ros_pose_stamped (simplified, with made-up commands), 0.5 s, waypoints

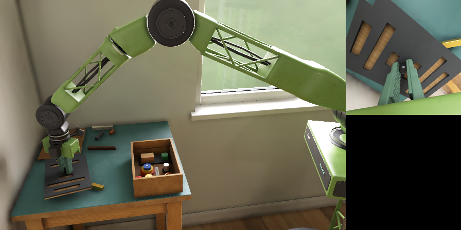R 1031 229 46, 1 0 -100, -99 12 -1, 15. Base. Camera 494 939 681, 19 -87 -45, -98 -21 0
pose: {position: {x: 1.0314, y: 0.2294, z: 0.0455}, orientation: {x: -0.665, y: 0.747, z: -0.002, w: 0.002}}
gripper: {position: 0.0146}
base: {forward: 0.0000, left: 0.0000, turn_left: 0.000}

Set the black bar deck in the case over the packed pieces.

pose: {position: {x: 0.9756, y: 0.2077, z: 0.0919}, orientation: {x: -0.853, y: 0.522, z: -0.001, w: 0.000}}
gripper: {position: 0.0003}
